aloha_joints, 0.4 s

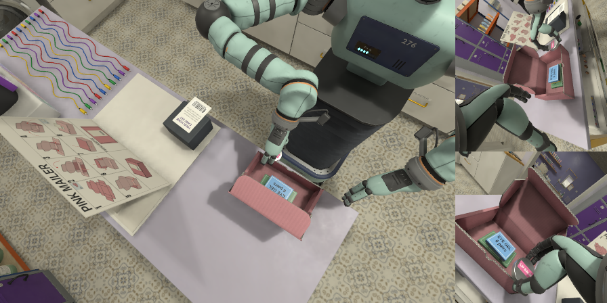R joints 92 55 -71 121 88 -100 116, 495 -84 977, 0 1 -100, 100 5 0, 39, tips 13 7 105, 17 58 105, 4 58 105. L joints 82 72 -51 128 98 -89 59, 470 151 1034, 12 16 -98, -76 65 2, 81, tips 13 11 103, 18 -89 104, 3 -90 105. Torso joints 212. Base. Camera 698 -23 1591, -21 -26 -94, -61 79 -9
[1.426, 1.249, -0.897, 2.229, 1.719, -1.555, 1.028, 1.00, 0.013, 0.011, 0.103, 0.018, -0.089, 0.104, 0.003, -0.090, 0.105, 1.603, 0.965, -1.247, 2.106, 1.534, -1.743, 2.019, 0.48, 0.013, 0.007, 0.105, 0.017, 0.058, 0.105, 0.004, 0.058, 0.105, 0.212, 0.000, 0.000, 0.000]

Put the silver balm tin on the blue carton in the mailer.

[1.426, 1.249, -0.896, 2.230, 1.719, -1.555, 1.029, 1.00, 0.013, 0.010, 0.103, 0.018, -0.090, 0.104, 0.003, -0.089, 0.106, 1.568, 0.704, -1.278, 1.779, 1.384, -1.654, 1.912, 0.30, 0.014, 0.018, 0.104, 0.017, 0.052, 0.104, 0.004, 0.055, 0.104, 0.212, 0.000, 0.000, 0.000]
